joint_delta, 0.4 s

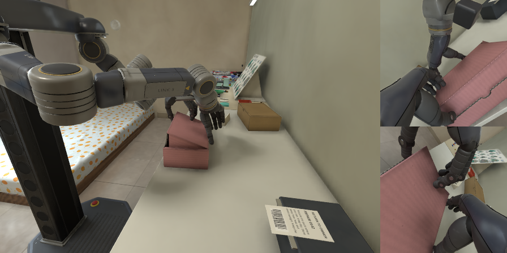R joints 14 79 -84 55 101 -55 -62, 612 29 859, 26 0 -97, -2 100 0, 96, tips 15 -13 123, 21 107 123, 4 107 125, -13 107 122, -28 104 102. L joints 22 41 -64 114 2 -97 45, 495 66 896, 21 5 -98, -98 4 -21, 58, tips 16 -11 125, 21 -84 125, 4 -85 125, -12 -77 122, -27 -79 109. Torso joints 505. Base. Camera 636 -590 1149, -15 91 -39, 99 17 1

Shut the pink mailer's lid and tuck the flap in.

R523518523506510487576478t501516501i500480502m500485500r500486500l500489505 L462569580432674421407512t499507500i500495500m500496500r500488500l500488499 B500500500
